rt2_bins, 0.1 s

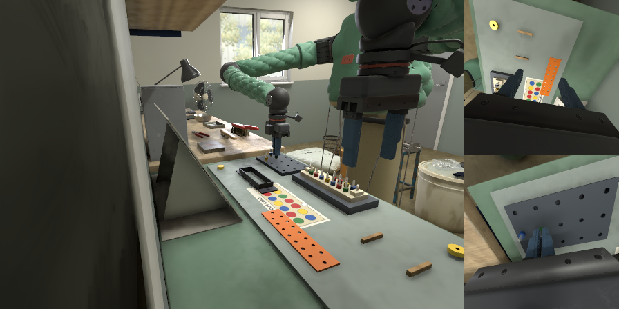R 661 19 910, 0 0 -100, 20 98 0, 5. L 920 514 1072, 0 0 -100, 98 -20 0, 72. Base. Camera 1299 707 1193, -50 -81 -30, -84 54 -3

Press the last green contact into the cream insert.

0 128 128 133 128 128 128 255 128 128 128 128 128 128 89 128 128 128
